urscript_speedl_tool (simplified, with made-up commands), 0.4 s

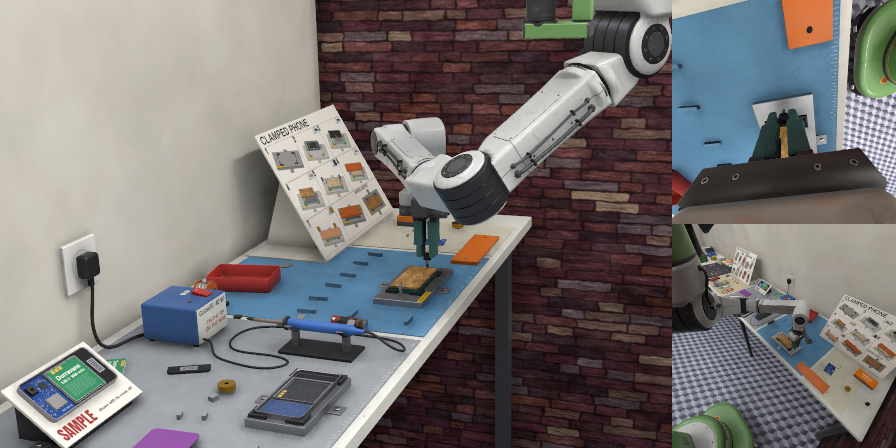R 154 573 1829, 1 100 0, 92 -1 -39, 15. Base. Camera 1448, -1 27 96, 100 4 0

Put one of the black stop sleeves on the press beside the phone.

speedl(in_tool([0.000, 0.000, 0.025, 0.00, 0.00, 0.00]), a=5)
rq_move(254)
set_base([0.000, 0.000, 0.000])
